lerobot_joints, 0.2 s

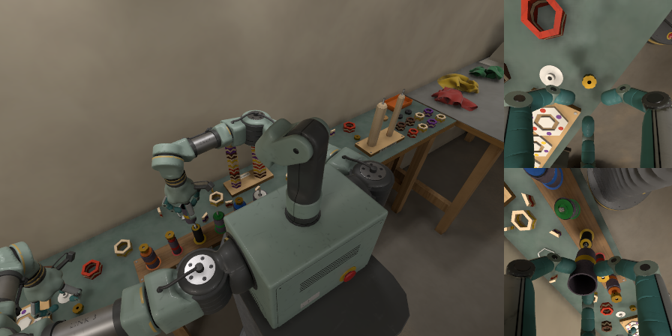R joints 91 -12 -82 88 -132 121 118, 385 179 200, 3 -1 -100, -50 86 -2, 31, tips 0 -26 132, 15 8 132, -23 13 132. L joints 92 85 -104 88 -118 94 -145, 379 608 84, 0 -1 -100, -50 -87 1, 39, tips 0 28 132, 24 -14 133, -24 -13 132. Torso joints 367. Base. Camera -233 247 924, 64 -32 -69, -51 -86 -7
{"right_j1.pos": 91.4, "right_j2.pos": -12.1, "right_j3.pos": -82.3, "right_j4.pos": 87.6, "right_j5.pos": -131.9, "right_j6.pos": 120.7, "right_j7.pos": 118.2, "right_grip.pos": 22, "right_thumb_x.pos": 0.0, "right_thumb_y.pos": -26.1, "right_thumb_z.pos": 132.3, "right_index_x.pos": 14.9, "right_index_y.pos": 8.3, "right_index_z.pos": 131.8, "right_middle_x.pos": -23.2, "right_middle_y.pos": 13.3, "right_middle_z.pos": 132.4, "left_j1.pos": 92.0, "left_j2.pos": 85.0, "left_j3.pos": -103.7, "left_j4.pos": 87.6, "left_j5.pos": -117.6, "left_j6.pos": 93.5, "left_j7.pos": -145.3, "left_grip.pos": 27, "left_thumb_x.pos": 0.0, "left_thumb_y.pos": 27.6, "left_thumb_z.pos": 132.0, "left_index_x.pos": 23.8, "left_index_y.pos": -13.7, "left_index_z.pos": 132.5, "left_middle_x.pos": -23.6, "left_middle_y.pos": -13.4, "left_middle_z.pos": 132.2, "t1.pos": 367.2, "forward.pos": 0.0, "left.pos": 0.0, "turn_left.pos": 0.0}

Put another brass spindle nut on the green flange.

{"right_j1.pos": 91.3, "right_j2.pos": -12.4, "right_j3.pos": -82.4, "right_j4.pos": 87.1, "right_j5.pos": -132.0, "right_j6.pos": 120.6, "right_j7.pos": 118.1, "right_grip.pos": 11, "right_thumb_x.pos": 0.0, "right_thumb_y.pos": -20.1, "right_thumb_z.pos": 129.3, "right_index_x.pos": 12.0, "right_index_y.pos": 6.3, "right_index_z.pos": 130.0, "right_middle_x.pos": -17.4, "right_middle_y.pos": 8.1, "right_middle_z.pos": 129.3, "left_j1.pos": 91.9, "left_j2.pos": 84.9, "left_j3.pos": -103.8, "left_j4.pos": 87.2, "left_j5.pos": -117.4, "left_j6.pos": 93.3, "left_j7.pos": -145.6, "left_grip.pos": 27, "left_thumb_x.pos": 0.0, "left_thumb_y.pos": 27.6, "left_thumb_z.pos": 132.0, "left_index_x.pos": 24.0, "left_index_y.pos": -13.7, "left_index_z.pos": 132.5, "left_middle_x.pos": -23.8, "left_middle_y.pos": -13.1, "left_middle_z.pos": 132.2, "t1.pos": 367.2, "forward.pos": 0.0, "left.pos": -2.3, "turn_left.pos": 0.0}
